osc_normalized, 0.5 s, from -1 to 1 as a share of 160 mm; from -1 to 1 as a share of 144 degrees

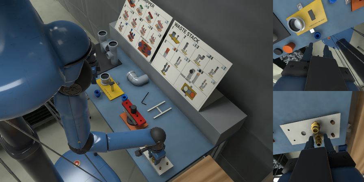R 311 -359 39, 0 0 -100, -17 -98 0, 36. L 368 173 161, 0 0 -100, -71 -71 0, 39. Base. Camera -120 -689 1204, 44 47 -77, 72 -69 0

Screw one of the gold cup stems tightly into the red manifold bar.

[-0.005, -0.004, -0.027, 0.000, 0.000, 0.000, 1.00, 0.000, 0.000, 0.000, 0.000, 0.000, 0.000, 0.18, 0.000, 0.000, 0.000]
